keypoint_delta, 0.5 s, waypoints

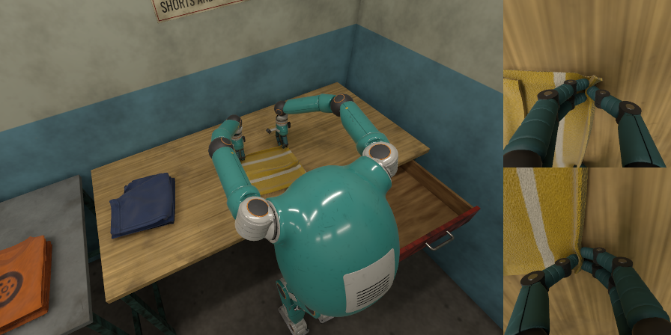R 80 1053 1129, 1 100 1, -35 0 94, 0, tips 0 -20 143, 12 -2 144, -12 -3 145. L -148 1050 1040, -1 100 1, -36 -1 93, 0, tips 0 8 145, 12 -5 147, -12 -7 146. Base. Camera 1871, -6 73 68, 100 8 0

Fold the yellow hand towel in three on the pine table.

R506458480501500506504500497t500518492i500488493m500486491 L504460485500499499500499499t500478487i500518491m500517492 B500500500
